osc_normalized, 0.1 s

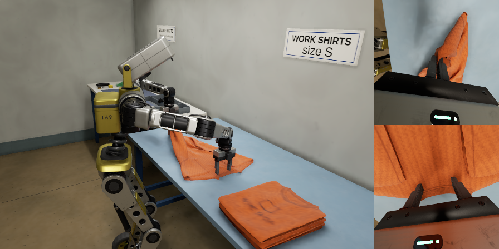R 498 -131 14, 0 0 -100, 94 34 0, 70. L 279 298 129, 0 0 -100, 94 34 0, 4. Base. Camera 28 -1323 724, 21 92 -34, 98 -21 2

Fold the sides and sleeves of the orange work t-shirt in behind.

[-0.015, -0.052, 0.000, -0.001, 0.001, -0.024, -0.27, 0.029, -0.032, 0.000, 0.000, 0.001, -0.026, 1.00, 0.000, 0.000, 0.027]
